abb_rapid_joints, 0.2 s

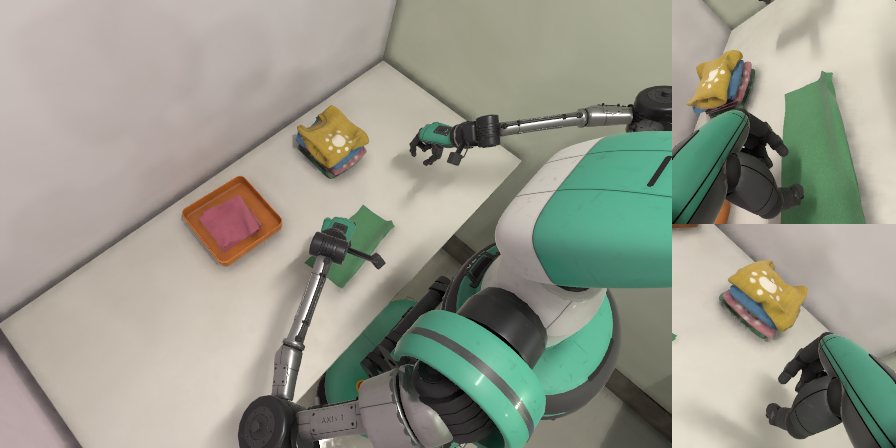R joints 63 95 -83 136 37 -44 59, 395 -301 135, 5 0 -100, 100 8 5, 13, tips 15 27 125, 15 67 125, 6 43 74, -10 40 66, -21 39 60. L joints 41 48 -62 123 54 -59 1, 369 38 85, -2 1 -100, -45 90 2, 21, tips 15 -22 125, 15 -72 125, 7 -43 74, -10 -40 66, -21 -39 60. Torso joints 277. Base. Camera 158 403 992, 26 -39 -88, -72 -69 10
T_ROB_R: MoveAbsJ [63.0,95.5,-82.8,136.0,37.5,-43.8,59.2], vmax, fine, tool0;
T_ROB_R: g_MoveTo 13.4;
T_ROB_R: Set_thumb [14.9,26.7,124.5];
T_ROB_R: Set_index [15.2,67.3,125.5];
T_ROB_R: Set_middle [6.1,43.1,74.0];
T_ROB_R: Set_ring [-9.7,40.3,66.2];
T_ROB_R: Set_little [-21.1,39.0,59.8];
T_ROB_L: MoveAbsJ [41.4,48.1,-61.7,122.6,54.1,-58.7,0.7], vmax, fine, tool0;
T_ROB_L: g_MoveTo 21.2;
T_ROB_L: Set_thumb [14.9,-21.6,124.6];
T_ROB_L: Set_index [15.3,-72.2,125.4];
T_ROB_L: Set_middle [6.6,-43.4,74.0];
T_ROB_L: Set_ring [-9.6,-40.0,65.9];
T_ROB_L: Set_little [-21.5,-39.0,59.7];
Set_torso [277.3];
Set_base [0.0,0.0,0.0];

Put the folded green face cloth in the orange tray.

T_ROB_R: MoveAbsJ [63.0,95.5,-82.9,136.0,37.5,-43.8,59.2], vmax, fine, tool0;
T_ROB_R: g_MoveTo 13.7;
T_ROB_R: Set_thumb [14.9,26.3,124.5];
T_ROB_R: Set_index [15.1,66.8,125.4];
T_ROB_R: Set_middle [6.2,43.3,73.5];
T_ROB_R: Set_ring [-9.7,40.4,66.3];
T_ROB_R: Set_little [-21.4,39.3,59.1];
T_ROB_L: MoveAbsJ [43.1,44.8,-63.5,119.1,57.1,-58.6,-6.2], vmax, fine, tool0;
T_ROB_L: g_MoveTo 20.7;
T_ROB_L: Set_thumb [15.1,-21.6,124.6];
T_ROB_L: Set_index [15.3,-72.3,125.3];
T_ROB_L: Set_middle [6.6,-43.4,74.1];
T_ROB_L: Set_ring [-9.7,-39.9,65.3];
T_ROB_L: Set_little [-21.4,-39.2,60.0];
